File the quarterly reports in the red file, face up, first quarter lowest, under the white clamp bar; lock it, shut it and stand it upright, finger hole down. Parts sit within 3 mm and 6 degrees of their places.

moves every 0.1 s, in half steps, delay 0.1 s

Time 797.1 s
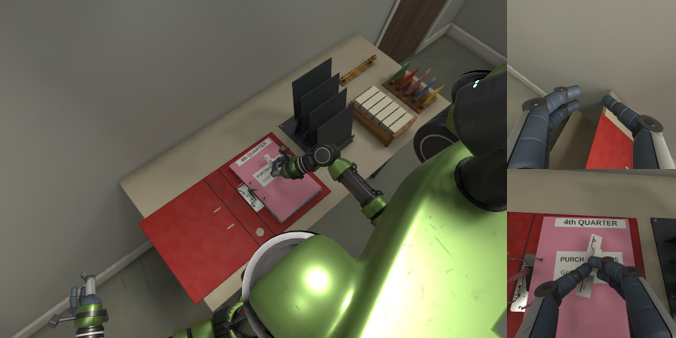C562 R534767391459579546566491574000t500492645i512503644m488513647e621716312 L397738283449550570536438570030t500524645i512477647m488477646e501719257

R512496425498464508500t500505498m500491496
R507498454499478506500t500504499i500501500m500492497
Rt500501500i500502501m500494498
hold
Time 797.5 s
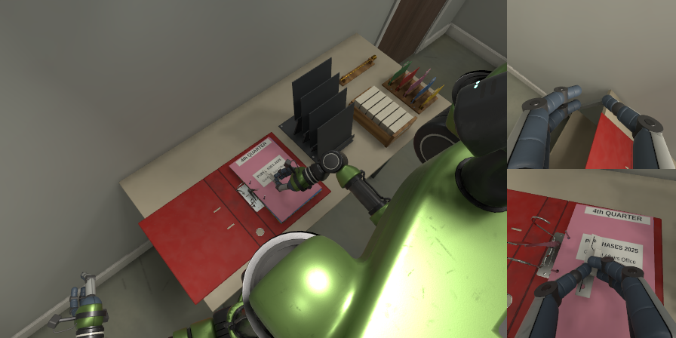C562 R535766379448577537551494586000t500491645i512504645m488513647e625713305 L397738282449550570536438570030t500524645i512477647m488477646e501719257

R502500500i500502501
Rm500495498
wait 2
R490500491
R477500484501500502500
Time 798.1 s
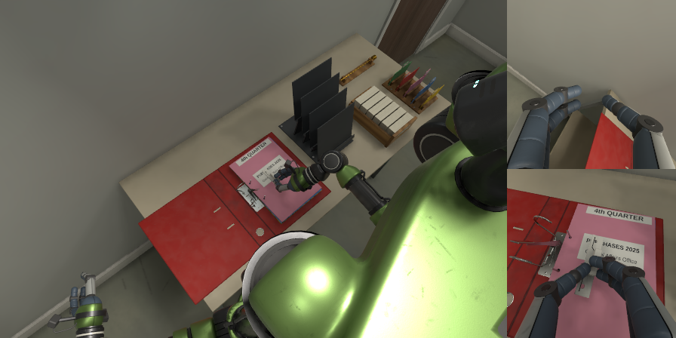C562 R535766379448577536551494586002t500490646i512505645m488513647e624713305 L397738283449550570536438570030t500524645i512477647m488477646e501719257

R466502480503498503500
R464502479505498503500
R462502477505500503500
R462502477503500503500
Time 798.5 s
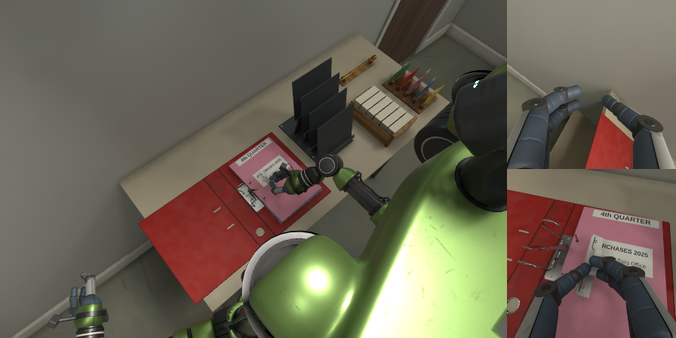C562 R529767376447576538551493586002t500490646i512505645m488513647e628713309 L397738283449550570536438570030t500524645i512477647m488477646e501719257

R462500477503500505500
R464500479503498505500
R475500484
hold
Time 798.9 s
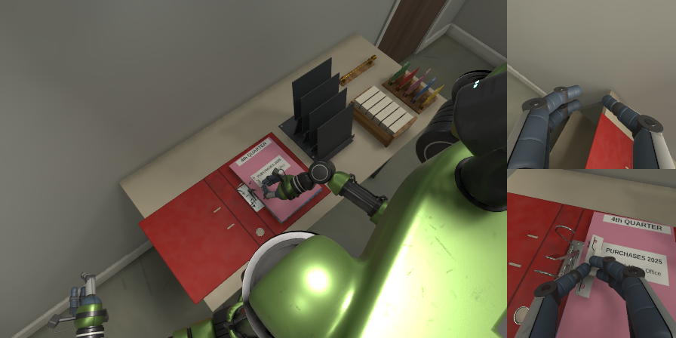C562 R523767372445574539551492586002t500490646i512505645m488513647e630714314 L397738283449550570536438570030t500524645i512477647m488477646e501719257

hold
hold
hold
R502504500500500502500
R502508500500502502500
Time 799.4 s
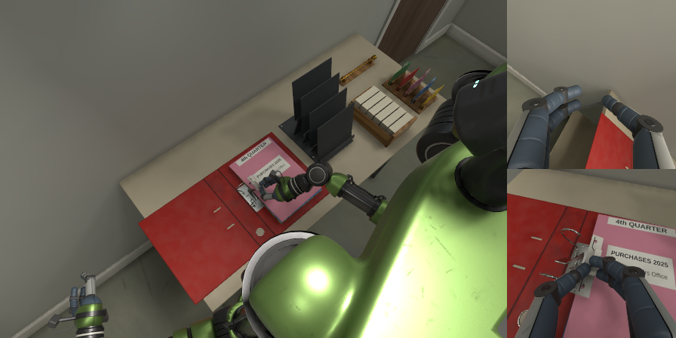C562 R522767371444573539551492586002t500490646i512505645m488513647e631714314 L397738283449550570536438570030t500524645i512477647m488477646e501719257

R502510500
R502510500
R502510500
R502508500
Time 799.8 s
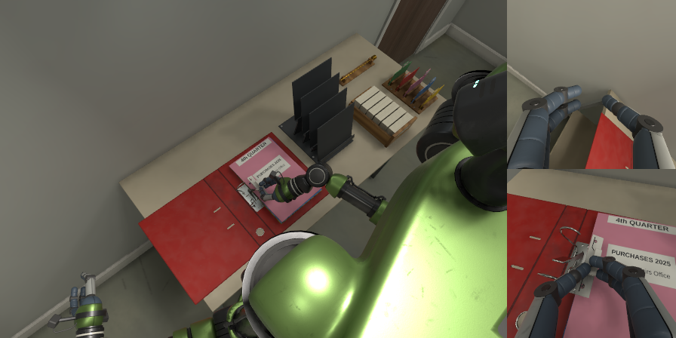C562 R522769371444573540551493586002t500490646i512505645m488513647e631714314 L397738283449550570536438570030t500524645i512477647m488477646e501719257

R502506500
hold
hold
hold
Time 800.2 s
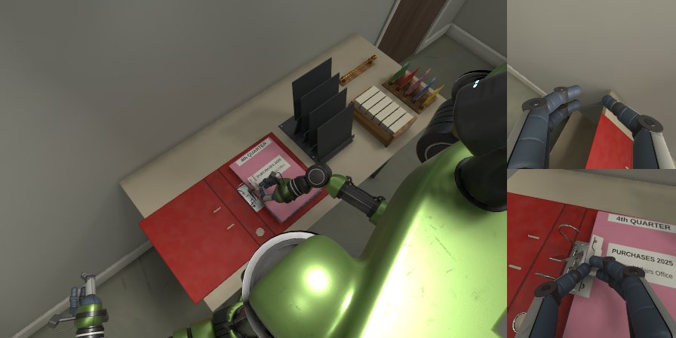C562 R521770372444573540551493586002t500490646i512505645m488513647e630714314 L397738283449550570536438570030t500524645i512477647m488477646e501719257

R504508499494498507500
R504514501491498512500
R506522501486500517500
R507524504485500519500m500497499
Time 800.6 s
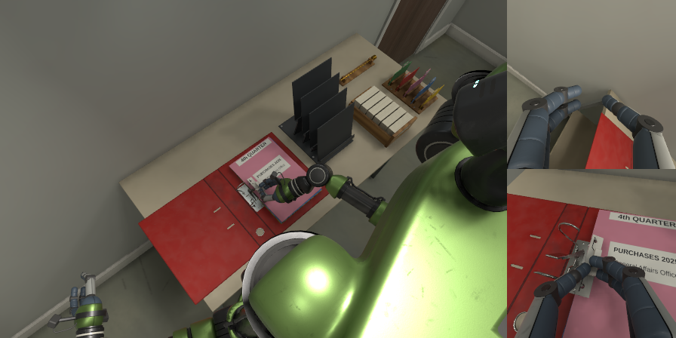C562 R522772372441572537551498586002t500490646i512505645m488513647e630714313 L397738283449550570536438570030t500524645i512477647m488477646e501719257

R507518504489500514500t500501500m500499500
R505508503494500509500t500499500i500501500m500501500
Rt500498500i500503500m500502500
Rt500496500i500504500m500503500
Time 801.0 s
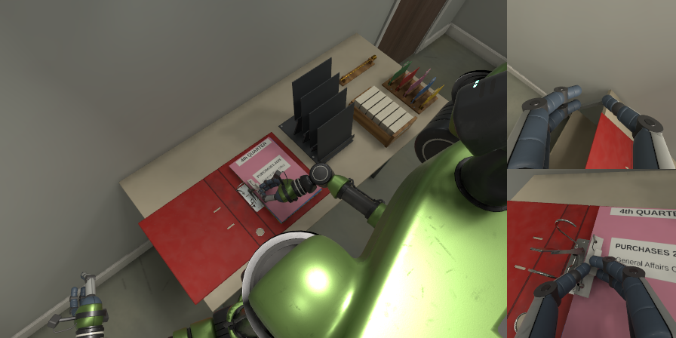C562 R522774372436569532551507586005t500489646i512506645m488514647e627714311 L397738283449550570536438570030t500524645i512477647m488477646e501719257

Rt500496500i500505500m500504500
Rt500494500i500508501m500504500
Rm500501500
Ri500505501m500499500
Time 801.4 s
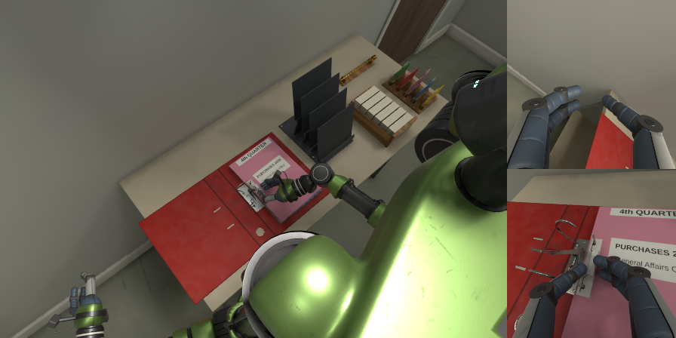C562 R522774372436569532551507586016t500483646i512514646m488518647e627714311 L397738283449550570536438570030t500524645i512477647m488477646e501719257

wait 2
Ri500501500
hold
R504498501
R504496501
R509482496
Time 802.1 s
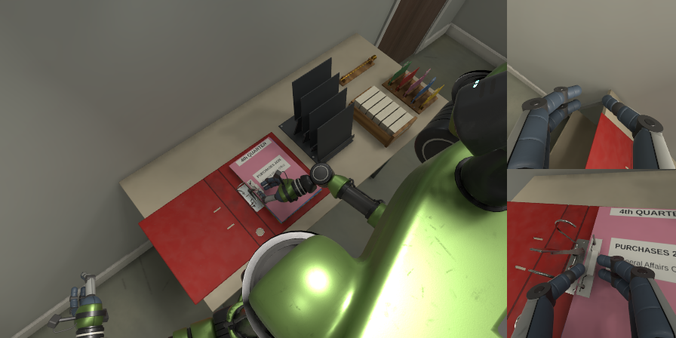C562 R522774372436569532551507586018t500482646i512516646m488517647e627714311 L397738283449550570536438570030t500524645i512477647m488477646e501719257

R513464487i500501500
R522440478
R524428475499502498500
R524436487495506488500
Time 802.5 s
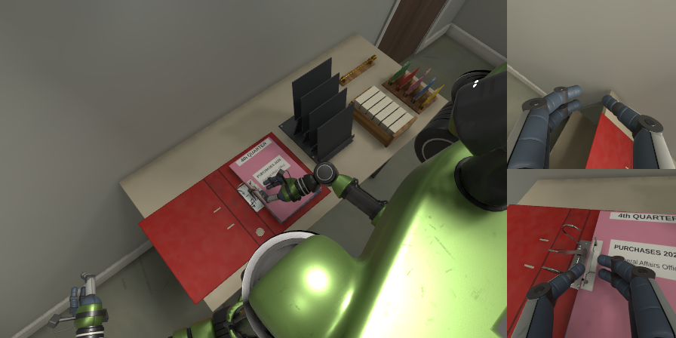C562 R525766369436570532551507586018t500482646i512517647m488517647e631712307 L397738283449550570536438570030t500524645i512477647m488477646e501719257

R516452502489512477500
R506470518485516470500
R496480526483518467500
R489486528484518465500
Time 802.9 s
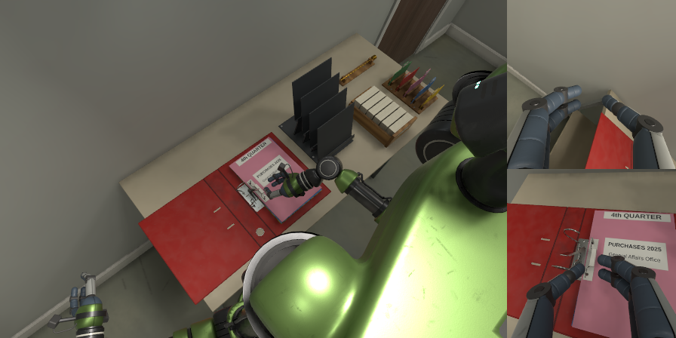C562 R527760371450581531559505581018t500482646i512517647m488517647e630713310 L397738283449550570536438570030t500524645i512477647m488477646e501719257

R481486526484520465500
R474484523484520465500
R469482517485522466500
R467482509486522464500
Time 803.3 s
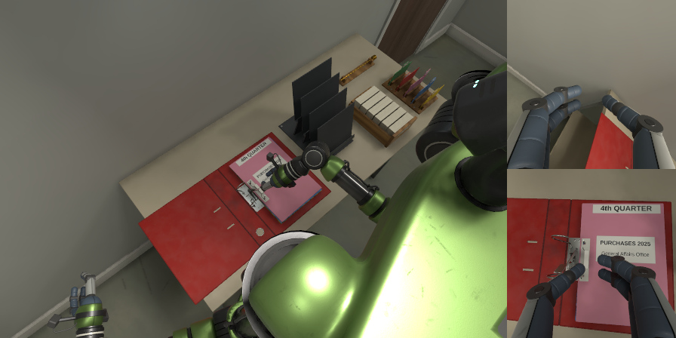C562 R523758375471592528568499573018t500482646i512517647m488517647e620718322 L397738283449550570536438570030t500524645i512477647m488477646e501719257

R466484498486522464500
R466486486486520464500
R469490476487520466500
R481494477491514475500
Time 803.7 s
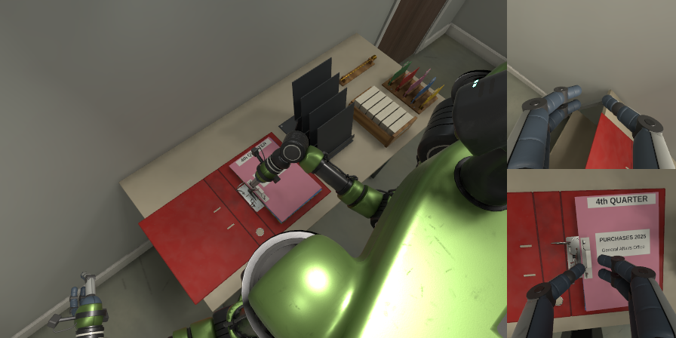C562 R518756373495597522575489565018t500482646i512517647m488517647e608720332 L397738283449550570536438570030t500524645i512477647m488477646e501719257

L502498499
hold
hold
hold
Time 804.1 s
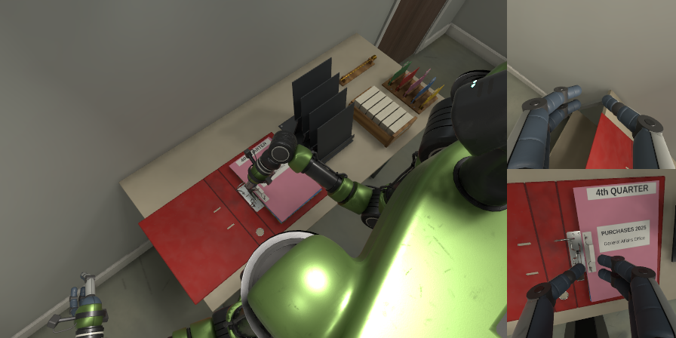C562 R517755371501598521577486562018t500482646i512517647m488517647e604721334 L397738283449550570536438570030t500524645i512477647m488477646e501719257

hold
R512512484
R524524469
R535534457
